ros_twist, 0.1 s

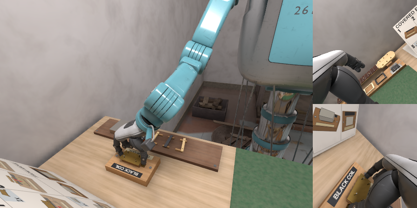R 495 -417 43, -1 -2 -100, 1 -100 2, 42, tips 15 7 124, 15 85 125, 6 45 63. L 480 14 418, 0 0 -100, -100 0 0, 96, tips 15 12 123, 21 -106 124, 4 -106 125. Base. Camera 773 -169 414, -77 -42 -48, -45 89 -7

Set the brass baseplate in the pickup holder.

right_twist: {linear: {x: 0.000, y: 0.000, z: 0.000}, angular: {x: 0.00, y: 0.00, z: 0.00}}
right_gripper: {position: 0.027}
right_thumb: {thumb_x: 0.000, thumb_y: 0.000, thumb_z: 0.000}
right_index: {index_x: 0.000, index_y: 0.000, index_z: 0.000}
right_middle: {middle_x: 0.000, middle_y: 0.000, middle_z: 0.000}
left_twist: {linear: {x: 0.000, y: 0.000, z: 0.000}, angular: {x: 0.00, y: 0.00, z: 0.00}}
left_gripper: {position: 0.096}
left_thumb: {thumb_x: 0.000, thumb_y: 0.000, thumb_z: 0.000}
left_index: {index_x: 0.000, index_y: 0.000, index_z: 0.000}
left_middle: {middle_x: 0.000, middle_y: 0.000, middle_z: 0.000}
cmd_vel: {linear: {x: 0.000, y: 0.000}, angular: {z: 0.00}}
